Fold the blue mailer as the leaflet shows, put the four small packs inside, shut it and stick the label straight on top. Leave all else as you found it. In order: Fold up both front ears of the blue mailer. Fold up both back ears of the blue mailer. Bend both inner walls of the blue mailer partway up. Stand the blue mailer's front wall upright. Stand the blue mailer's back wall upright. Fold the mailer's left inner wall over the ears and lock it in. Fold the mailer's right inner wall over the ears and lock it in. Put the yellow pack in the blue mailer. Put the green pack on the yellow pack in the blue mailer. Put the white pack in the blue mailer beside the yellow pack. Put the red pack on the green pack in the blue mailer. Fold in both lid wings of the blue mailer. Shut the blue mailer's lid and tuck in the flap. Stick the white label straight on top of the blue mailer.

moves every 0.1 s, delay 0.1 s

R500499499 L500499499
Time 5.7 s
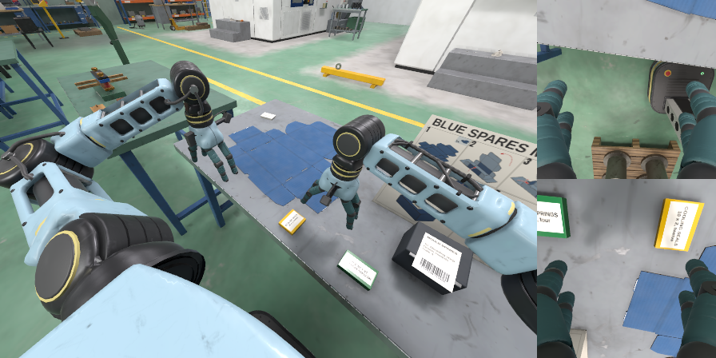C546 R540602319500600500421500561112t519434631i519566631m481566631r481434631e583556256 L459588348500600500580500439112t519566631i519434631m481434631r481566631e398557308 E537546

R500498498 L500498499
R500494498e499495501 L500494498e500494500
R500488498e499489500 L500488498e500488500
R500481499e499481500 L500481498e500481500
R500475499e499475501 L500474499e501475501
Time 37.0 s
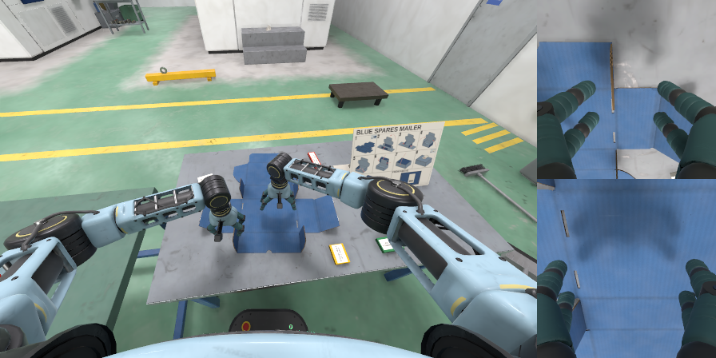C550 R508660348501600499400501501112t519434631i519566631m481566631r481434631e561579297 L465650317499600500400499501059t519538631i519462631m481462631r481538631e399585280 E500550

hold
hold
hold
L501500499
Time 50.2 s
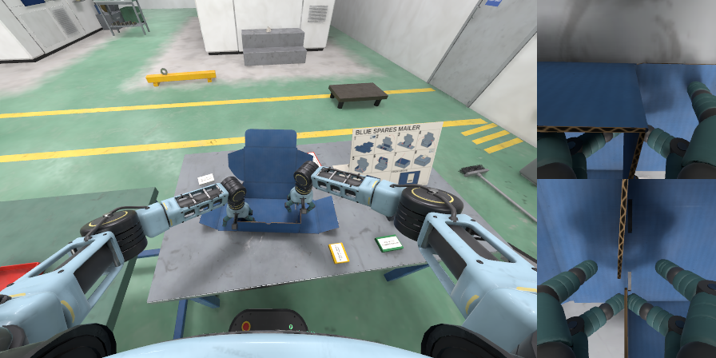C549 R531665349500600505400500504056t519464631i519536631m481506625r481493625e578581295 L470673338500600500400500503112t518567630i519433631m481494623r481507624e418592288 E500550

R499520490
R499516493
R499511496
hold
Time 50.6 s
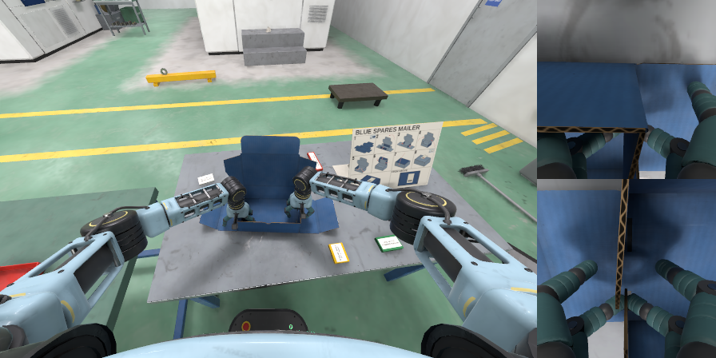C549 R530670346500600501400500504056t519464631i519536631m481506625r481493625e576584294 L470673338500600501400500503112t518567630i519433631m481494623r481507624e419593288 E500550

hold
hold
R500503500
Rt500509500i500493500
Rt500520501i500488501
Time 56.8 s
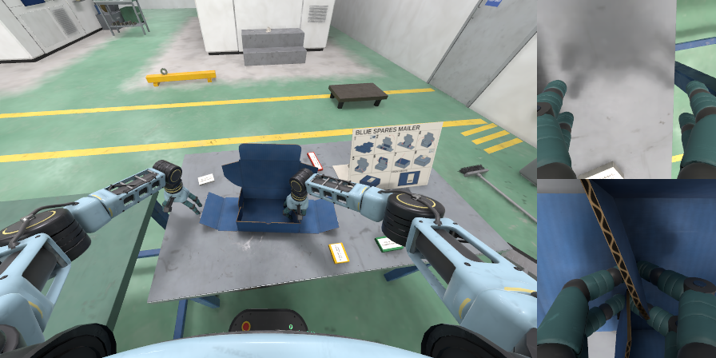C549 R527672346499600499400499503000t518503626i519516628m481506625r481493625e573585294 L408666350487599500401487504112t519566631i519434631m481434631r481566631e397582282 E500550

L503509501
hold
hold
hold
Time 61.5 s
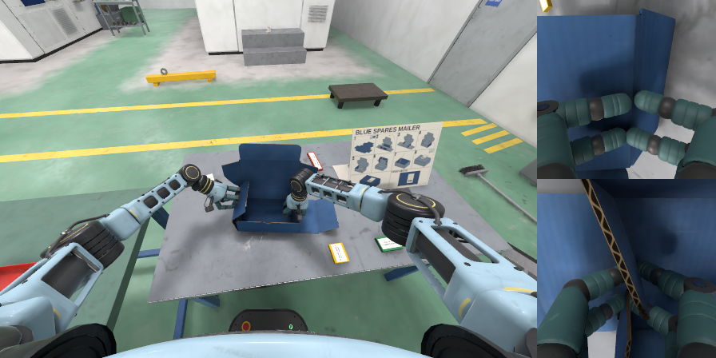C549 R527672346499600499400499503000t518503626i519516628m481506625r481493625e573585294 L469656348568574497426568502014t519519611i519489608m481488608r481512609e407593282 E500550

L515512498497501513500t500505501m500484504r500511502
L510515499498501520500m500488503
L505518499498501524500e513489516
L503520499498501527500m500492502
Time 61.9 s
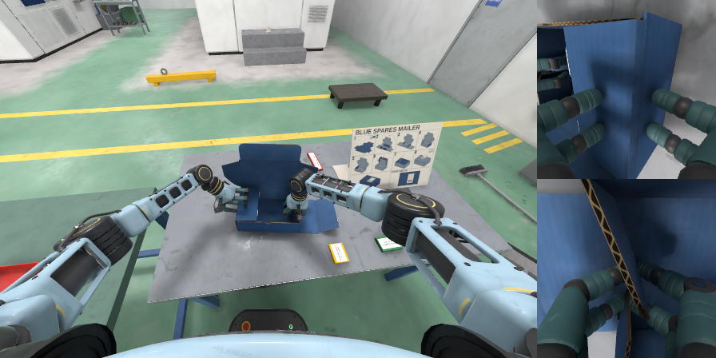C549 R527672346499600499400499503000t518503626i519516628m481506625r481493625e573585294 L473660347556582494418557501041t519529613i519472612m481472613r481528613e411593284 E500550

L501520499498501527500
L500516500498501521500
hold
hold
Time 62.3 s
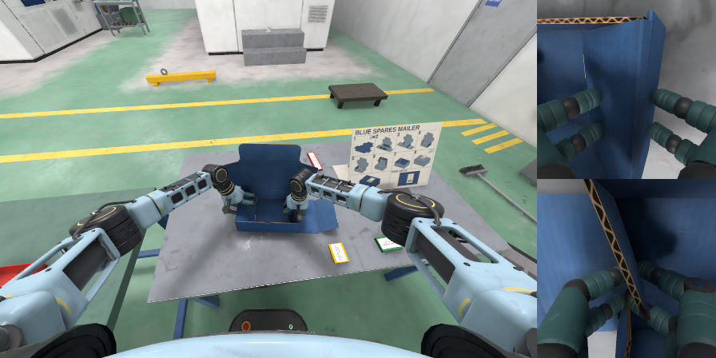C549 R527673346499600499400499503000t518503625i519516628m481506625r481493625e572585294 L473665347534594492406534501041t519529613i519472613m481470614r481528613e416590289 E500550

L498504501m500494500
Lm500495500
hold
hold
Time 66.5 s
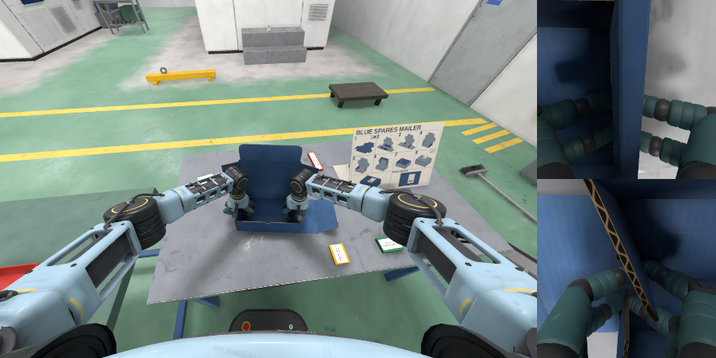C550 R527673345499600499400499503000t518508623i519522629m481506625r481492625e573585292 L468673345494600493400495504008t519508605i519484609m481483611r481508604e429588292 E500550

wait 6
Li500516484r500488492
hold
hold
R499504499i500482494 L503498498m500517485
R499506499 L502498498
L501499499
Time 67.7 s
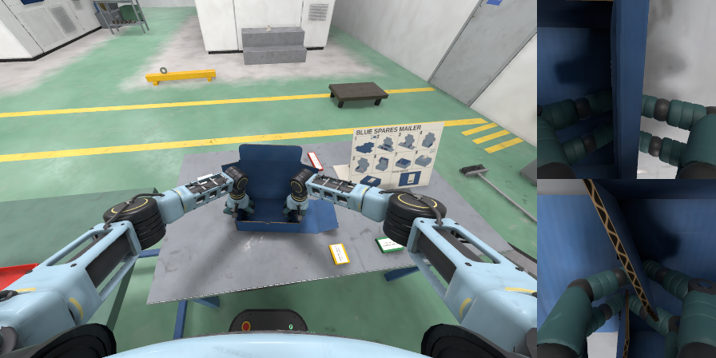C550 R527673345499600499400499503000t518508623i519522629m481506625r481492625e573585292 L468673345494600493400495504007t519507604i519484609m481483611r481507604e429588292 E500550

R499506499 L500499499500501499500
L499499499500501498500t500494497i500517483
Ri500485496 L498499499500500497500
L497499499500500497500
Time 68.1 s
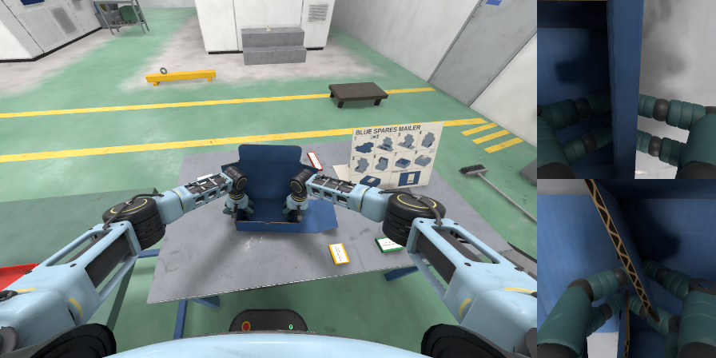C550 R527673345499600500400499503000t518508623i519522629m481506625r481492625e573585293 L467674346495600493400496504007t519507604i519484609m481483611r481507604e428589293 E500550

L496499500
L497499500500501498500t500495498r500489494
Li500517482
Lm500517485r500490495
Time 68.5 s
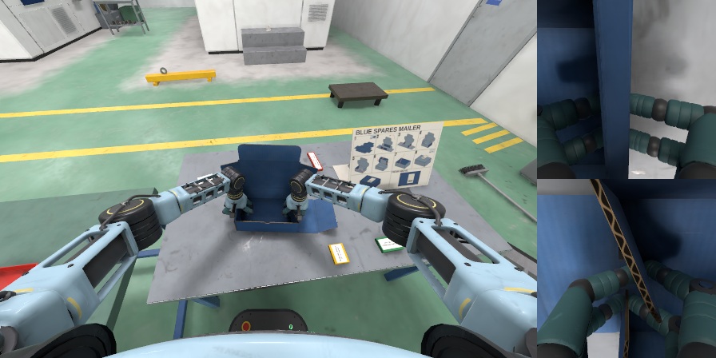C550 R527673345499600500400499503000t518509622i519523630m481506625r481492625e573585293 L467674346498600493400498504006t519506604i519484609m481483611r481506604e427589292 E500550

hold
Lt500496499m500517484
hold
R500506499
R500508499i500486496 L498499499r500491495
R500510499 L497499499r500491496
L496499499
Ri500485497 L494499500t500497500
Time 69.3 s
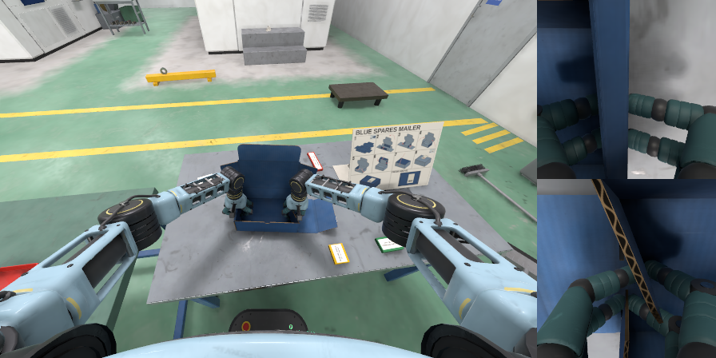C550 R527673345499600500400499503000t518510622i519524629m481506625r481492625e573586293 L466674346498600493400498504006t519506604i519484609m481483610r481506604e426589292 E500550

R500510499 L493499501
R500510499 L493499501m500516485
L493499500i500517481
hold
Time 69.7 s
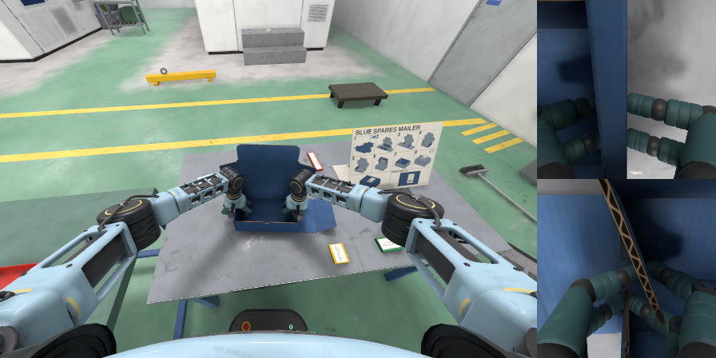C550 R526673346498600500400498503000t518511622i519525629m481506624r481492625e572586293 L465674346498600493400498504005t519505604i519484609m481484610r481505604e426589292 E500550

L495499500
Lr500492497
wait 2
R502508499m500492496r500508496 L498499500500500506500t500500501i500515483m500514487r500494499
R502506499 L499500500500500512500t500501502i500514485m500512489r500496500
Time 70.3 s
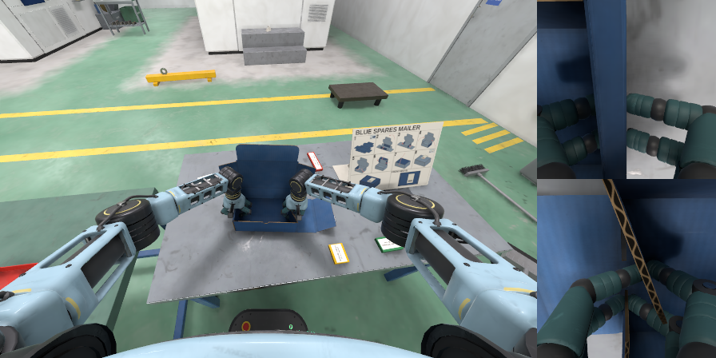C550 R526673346497600500400497503000t518511621i519526629m481506624r481492625e572586293 L465674346498600493400498504005t519505604i519483609m481483610r481505604e425589292 E500550

R502505499 L500502500500501511500t500502503i500513486m500510490r500498501
R502503499i500490498 L500504500500501507500i500511488m500509491r500498501
L500507500t500499500i500509491m500507493r500497499
Ri500489498 L499510500i500507493m500505496
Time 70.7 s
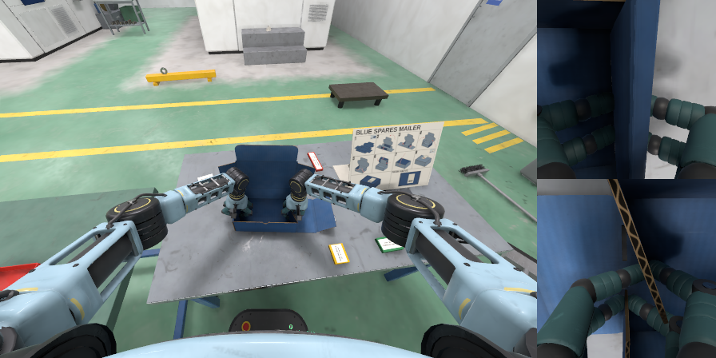C550 R526673345498600500400498503000t518512621i519526630m481506624r481492625e572586293 L465674346487599493401488504007t519508607i519485606m481484608r481508607e430589293 E500550

L498511500i500506495r500495497
L498513500i500505497m500503499
Li500504498m500502500
Lt500497495i500501502m500502501r500493493
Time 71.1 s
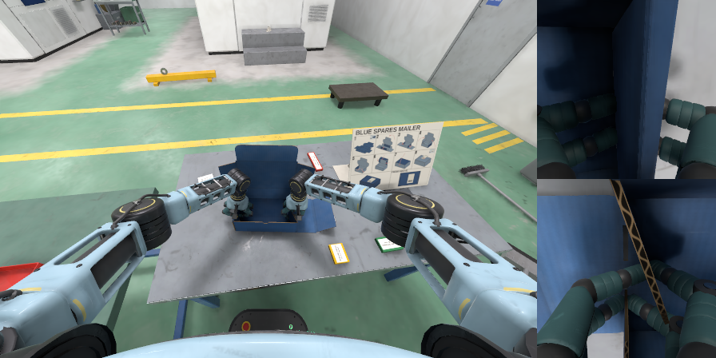C550 R527673346499600501400499503000t518512621i519527630m481506625r481492625e572586293 L465676347486599494401487504005t519509607i519487603m481486606r481508606e432589294 E500550

Lm500501501
Lt500497496m500501501r500493494
hold
L499510499t500497498
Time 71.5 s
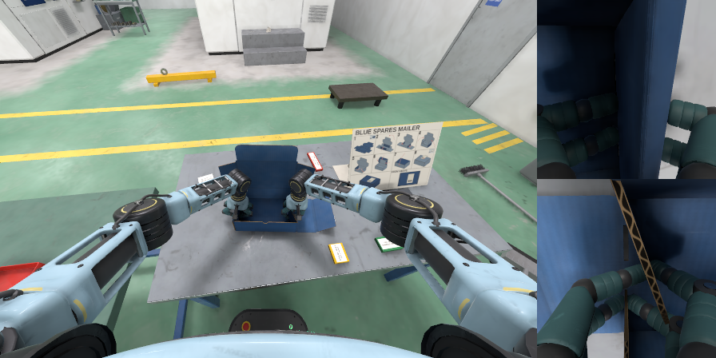C549 R527673346499600501400499504000t518513621i519528630m481506625r481492625e572586294 L465676347485599495401485505005t519509605i519487604m481487607r481508605e433589294 E500550

hold
hold
hold
hold
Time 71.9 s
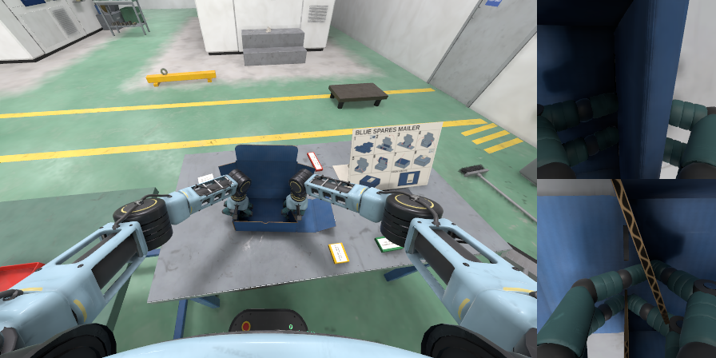C549 R527673346499600501400499504000t518513621i519528630m481506625r481492625e572586294 L465676347485599496401485505005t519509605i519487605m481487607r481508605e433589294 E500550

hold
Lr500494495
L499511499t500499499r500497498
L499512499t500501500i500499500m500499500r500501500
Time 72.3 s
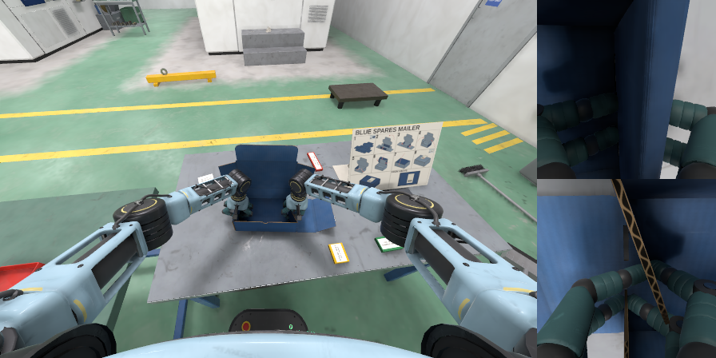C549 R527673346499600501400499504000t518513621i519528630m481506625r481492625e572586294 L465676347485599496401485505005t519509605i519487605m481487607r481508605e433589294 E500550

L499513499t500502500i500497500m500497500r500502500
hold
Lm500498500
L497511498i500501500m500501500
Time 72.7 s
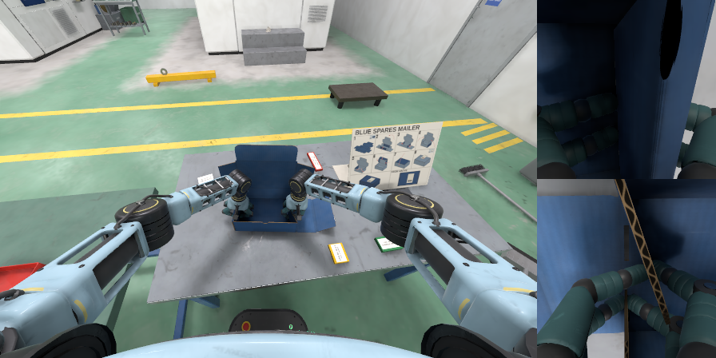C549 R526673346499600500400499504000t518513620i519528630m481506625r481492625e572586294 L465677347485599496401485505010t519511606i519485605m481485607r481512606e433590294 E500550

Li500503500
hold
Lr500498499
Lr500497499
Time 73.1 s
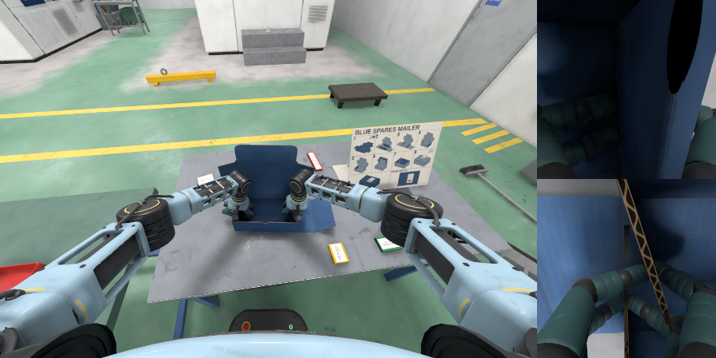C549 R526673346499600500400499504000t518513620i519528630m481506625r481492625e572586294 L465677347485599496401485505009t519512606i519486605m481485607r481512606e434590294 E500550

L497508498t500500499i500499500m500499500r500498499
L498501500498498496500i500499500
L499493501498498494500
L499490501498498491500
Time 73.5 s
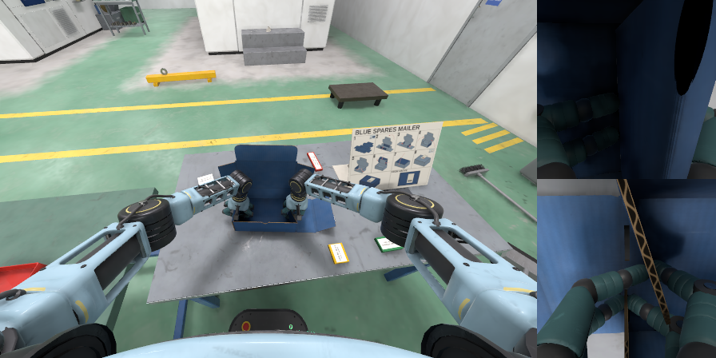C549 R526673346499600500400499503000t518513620i519528630m481506625r481492625e572586293 L465677347485599495401485505010t519513606i519487605m481485607r481513606e434590294 E500550

R500503499 L499489501498499489500
L499490500t500498498i500501499
L500493499499499494500t500497498r500496497
Li500502499
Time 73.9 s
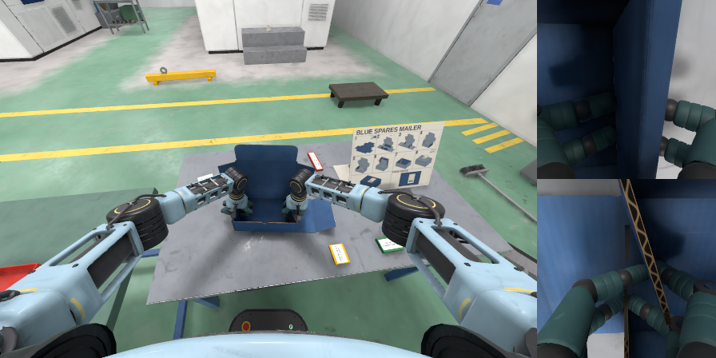C550 R527673345499600500400499503000t518513620i519528630m481506625r481492625e573585292 L466674346493600493400493504012t519513606i519485605m481484608r481513606e430589292 E500550

hold
hold
Li500502499
Lt500502502i500497503m500503501r500502502
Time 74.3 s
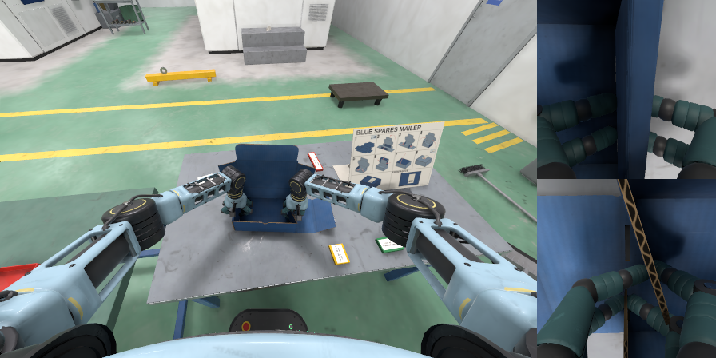C550 R527673345499600500400499504000t518513620i519528630m481506625r481492625e573585292 L466674346495600493400495503010t519512606i519486605m481484607r481512606e429589292 E500550

Lt500503503i500496504r500503503
Lm500501501
Lt500496498i500506498m500506496r500493497
L500500499t500490493i500515490m500514489r500485490
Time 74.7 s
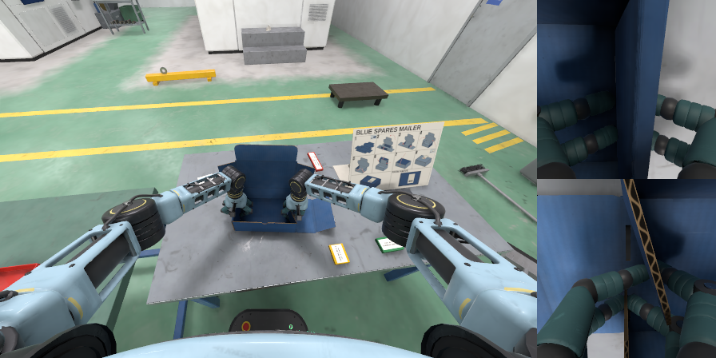C550 R527673345499600500400499504000t518514620i519528630m481506625r481492625e573586292 L466674346495600493400496503016t519515609i519483608m481485609r481514608e428589292 E500550

Lt500487490i500520484m500519483r500481484
Lt500491492i500514488m500515487r500485486
Lt500493495i500511491m500513489r500486489
Lm500512490
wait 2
L501502499t500494496i500509493m500510492r500488491
L501505499t500495497i500508494m500509493r500490492
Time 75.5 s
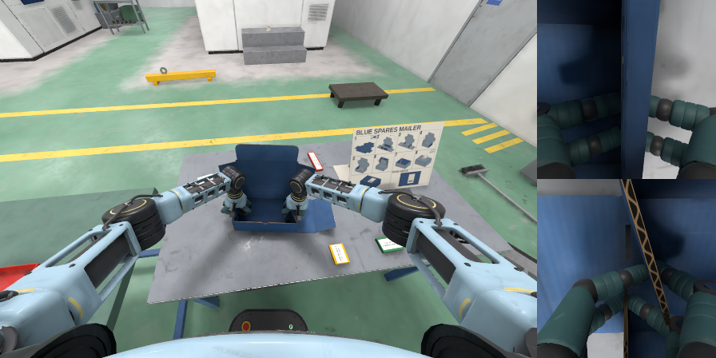C550 R527673345499600500400499503000t518513620i519528630m481506625r481492625e573586292 L466674346495600493400496503003t519510605i519491605m481490606r481509606e429589292 E500550

L501508499t500496498i500507495m500508494r500491493
L501511499i500506496m500507495r500491494
L500513498t500497499m500506496r500492495
L500515498t500497498i500505497m500507495r500492495
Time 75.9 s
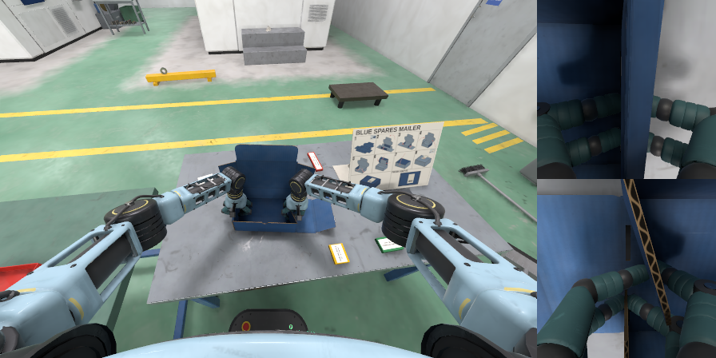C550 R527673345499600500400499503000t518514620i519528630m481506625r481492625e573586293 L466675347496600493400496503003t519510605i519491604m481490606r481509605e429589293 E500550

L500516498r500493495
L499515498i500504498m500506496r500493496
hold
L499514498m500505497
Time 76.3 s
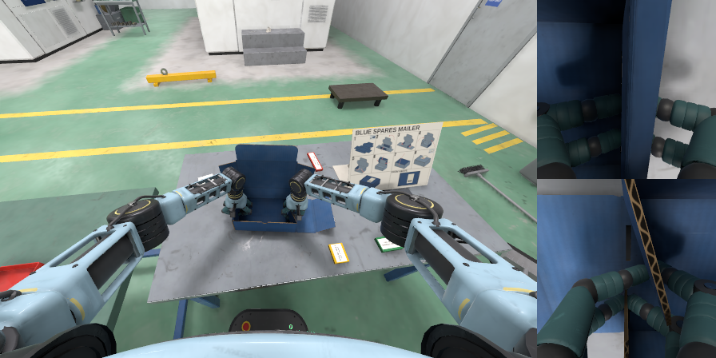C549 R527673346499600501400499504000t518514620i519528630m481506625r481492625e572586294 L466675348496600494400496503003t519511605i519491603m481490604r481510604e430590294 E500550

Lr500493497
hold
hold
hold
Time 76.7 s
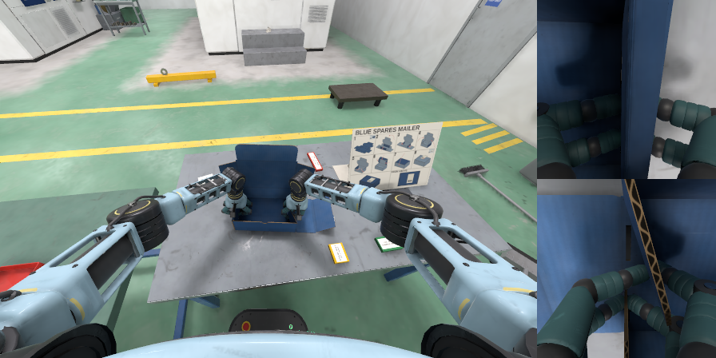C549 R527673346499600501400499504000t518514620i519528630m481506625r481492625e572586294 L466675348496600494400496503003t519511605i519491603m481490604r481510604e430590294 E500550

L499514498t500497499i500503500m500504498r500495498
L499515498t500499500i500501500m500501500r500498500
L499516498t500501500i500499500m500499500r500501500
L499516498t500502500i500498500m500499500r500501500
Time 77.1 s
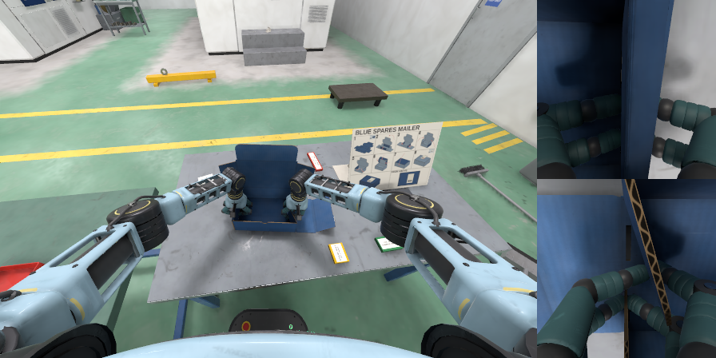C549 R527673346499600501400499504000t518514620i519528630m481506625r481492625e572586294 L466676348496600494400496503004t519511605i519491603m481490604r481510604e430590294 E500550

Lt500501500i500499500m500499500
hold
hold
Rm500492496r500508496
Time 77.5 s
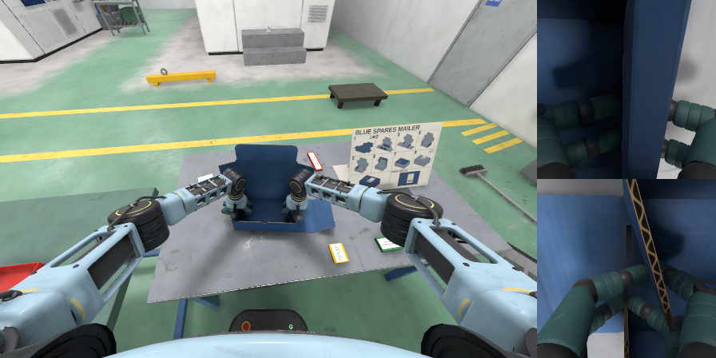C549 R527673346499600500400499504000t518514620i519528630m481506625r481492625e572586294 L466676349496600496400496503008t519513606i519489603m481489605r481512604e430590293 E500550

Rt500497503i500494501m500500502r500500502 Lt500499499
Rt500471514i500510504m500522509r500479509
Rt500439516i500528504m500545510r500459510
Rt500436510i500536501m500553505r500451505 Lr500498500
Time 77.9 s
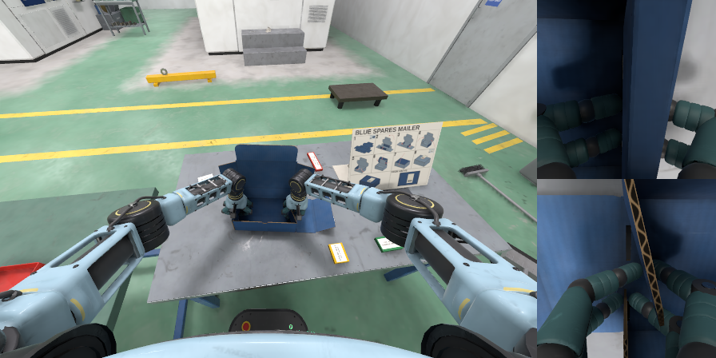C549 R527673346499600500400499504013t518499629i519528631m481515630r481483630e572586294 L466676349496600496400496503008t519513606i519489603m481488605r481512604e430590293 E500550

Rt500445500i500533498m500543498r500456499 Lt500498499
Rt500457495
Rt500470492
Rt501481492 Lt500499499
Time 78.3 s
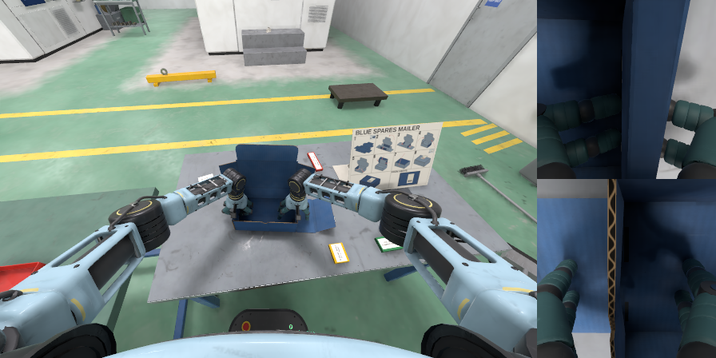C549 R527673346500600500400500504109t518439633i519564632m481563632r481437632e571586294 L466676349496600495400496503007t519512606i519489603m481488605r481512604e431590293 E500550

Rt501488494i500502499m500504499r500497499
R500500501t501500500r500497499 Lt500502503i500500506m500501505r500503505
R500488501t500507503e508491503 L498512497t500503503r500504504
R500474501t500508504i500501500r500497499 Lr500504504
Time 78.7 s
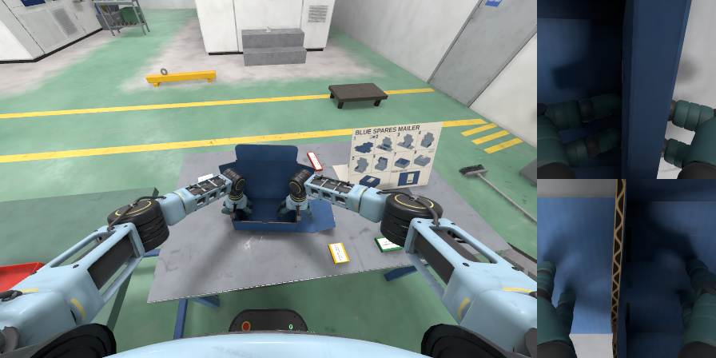C549 R527673346500600500400500504112t519427628i519566631m481567631r481435632e572586294 L466676349496600496400496503008t519513607i519489606m481489607r481513607e430590293 E500550

R500462502t499506502m500499500r500499499 L497511497i500503502m500504501
R500457501 L497510497i500504501m500505500
R500455501499501500500r500501500 Li500505500m500500499
R503455501 L497509497t500499500i500502499m500502498r500497499
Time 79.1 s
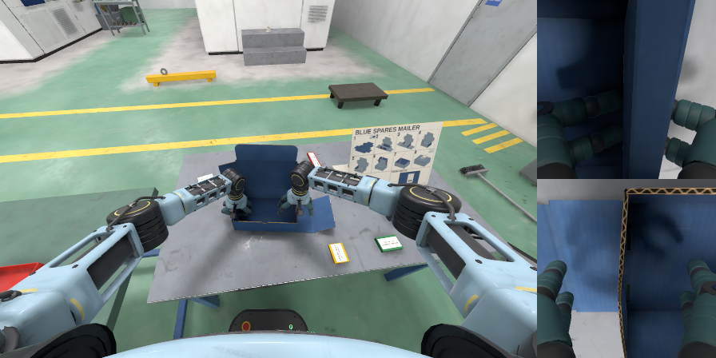C549 R527661346500600501400500504112t518434631i519567631m481566631r481433631e576581295 L466676348496600496400496503008t519515609i519491609m481491610r481516609e430590293 E500550

R519461500499501499500i500499500 Lt500495497i500506494m500507494r500492495
R539468499499500498500 Lt500492494i500511490m500513490r500487491
R558478498500500497500e541483487 Lt500492494i500512489m500513489r500488491
R569488498499500496500e543485481 Lm500512490
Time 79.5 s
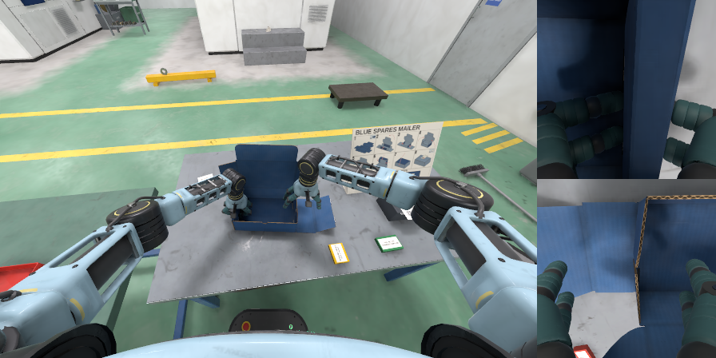C550 R534649345501600500400501504112t518434631i519566631m481566631r481434631e584575294 L466676348496600496400496503004t519513607i519492608m481492608r481512608e430590293 E500550

R574497498499500495500e539487480
R575504498499500494500
R575509499499500494500
R575513500500500494500
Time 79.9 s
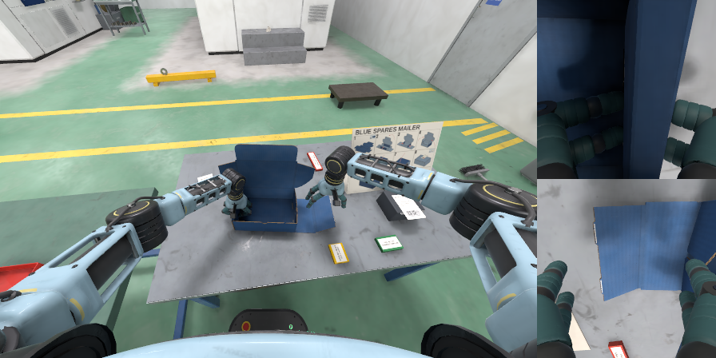C550 R557648344505600500400505504112t518434631i519566631m481566631r481434631e597571288 L466676348496600496400496503004t519513607i519493608m481492608r481512607e429590293 E500550

R575516500500500494500
R571520500500500494500
R557531500499500495500
R538542500
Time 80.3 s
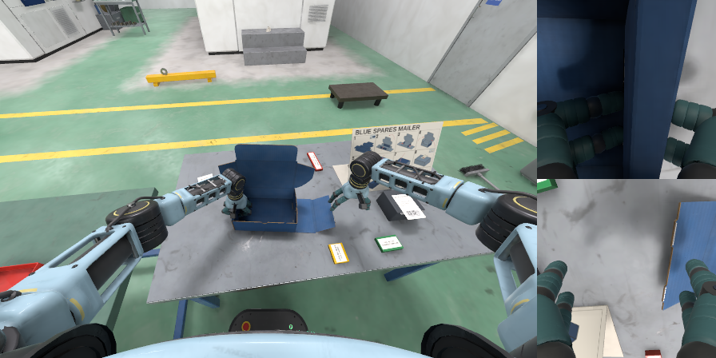C549 R581653344511599500401511504112t518434631i519566631m481566631r481434631e605570281 L466676348496600496400496503004t519513607i519493608m481492608r481512607e429590293 E500550

R517547500e488517505
R501544500500500498500 Le509499502
R495530500
R495517500501500499500
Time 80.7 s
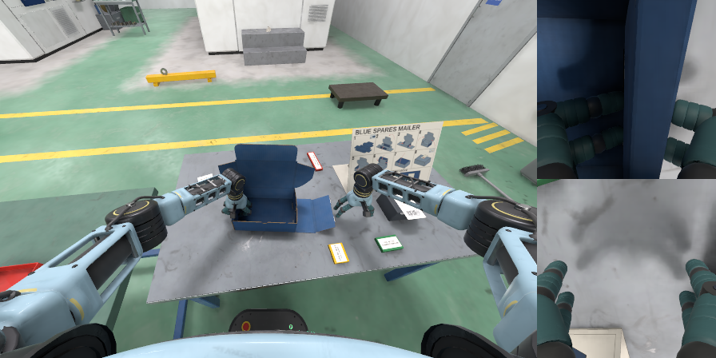C550 R587667344513599499401513504112t518434631i519566631m481566631r481434631e602575281 L466676348496600496400496503004t519513607i519493608m481492608r481512607e429590293 E500550

hold
hold
hold
hold
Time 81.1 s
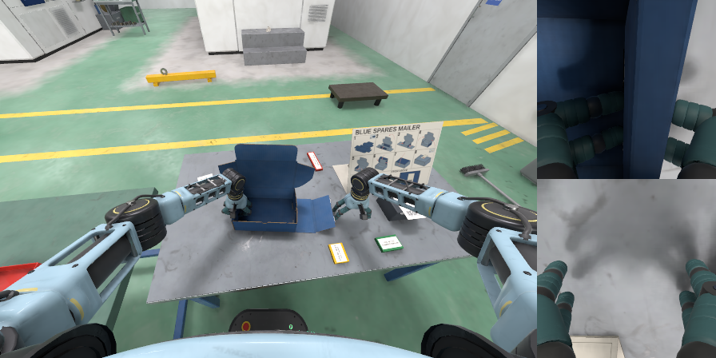C550 R587669344514599500401514504112t518434631i519566631m481566631r481434631e601577282 L466676348496600496400496503004t519513607i519493608m481492608r481512607e429589293 E500550

hold
hold
R498499500
hold
R498499500
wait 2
R485500501500500507500
R472502501500500513500
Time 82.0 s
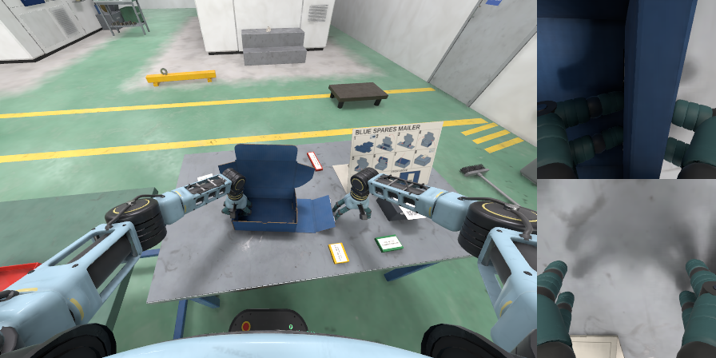C550 R586669344513599500401513504112t518434631i519566631m481566631r481434631e601577282 L466676348496600496400496503004t519513607i519493608m481492608r481512607e429589293 E500550

R462505502500500514500
R459507502500500511500
R462507502
R468505501
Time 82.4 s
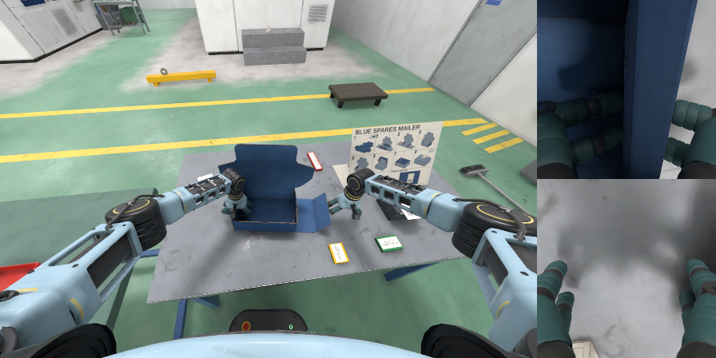C549 R575671345500600500400500504112t518434631i519566631m481566631r481434631e599578282 L466676348496600496400496503004t519513607i519493608m481492608r481512607e429589293 E500550

R478503501
R486500501500500501500
R491497501500500504500i500501500
R493493501501500508500
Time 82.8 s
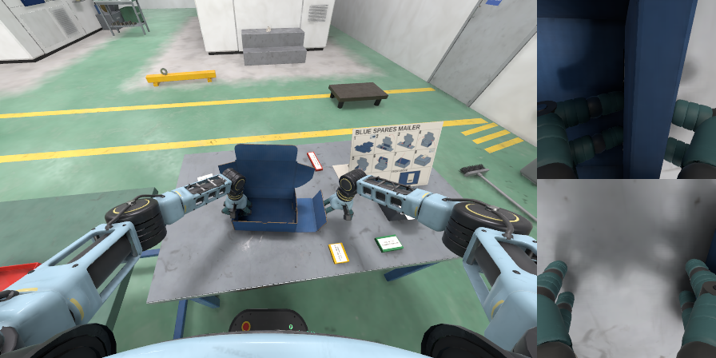C550 R569672345498600500400498504112t518434631i519566631m481566631r481434631e597580284 L466676348496600496400496503004t519513607i519493608m481492608r481512607e429589293 E500550

R493489501501500513500m500501500
R491486501501500516500
R488484501501500519500
R485484501500500519500i500504499m500504499
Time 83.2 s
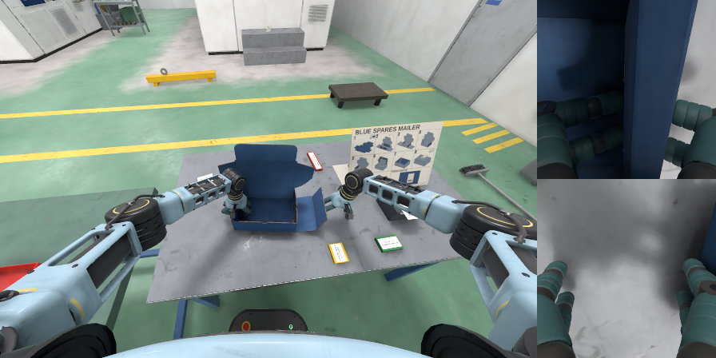C549 R566668345484599501401484504112t518434631i519563632m481563632r481434631e599580282 L466676348496600496400496503004t519513607i519493608m481492608r481512608e428589293 E500550

R487488501500500515500
Ri500504498m500505498
Ri500504498
hold
